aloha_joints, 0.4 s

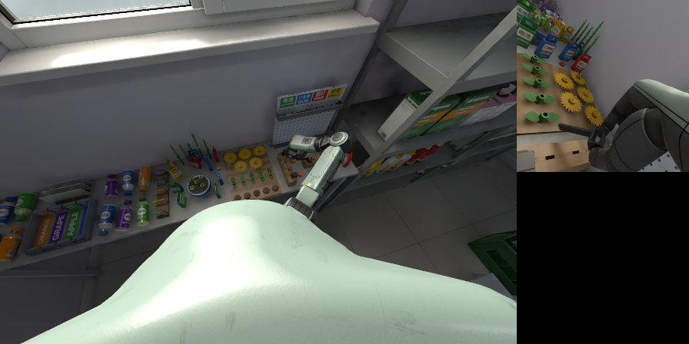R joints 44 29 77 53 -103 -87, 587 -251 951, 21 15 -97, 55 80 24, 8, tips 20 38 148, 21 76 150, 9 54 76, -14 52 68. Torso joints 716. Base. Camera 96 -9 1679, 50 -7 -87, -14 -99 0
[0.771, 0.498, 1.338, 0.925, -1.792, -1.518, 0.07, 0.020, 0.038, 0.148, 0.021, 0.076, 0.150, 0.009, 0.054, 0.076, -0.014, 0.052, 0.068, 0.716, 0.000, 0.000, 0.000]

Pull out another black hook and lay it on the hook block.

[0.769, 0.568, 1.166, 0.847, -1.764, -1.093, 0.00, 0.020, 0.044, 0.147, 0.022, 0.069, 0.148, 0.009, 0.055, 0.076, -0.014, 0.052, 0.068, 0.716, 0.000, 0.000, 0.000]
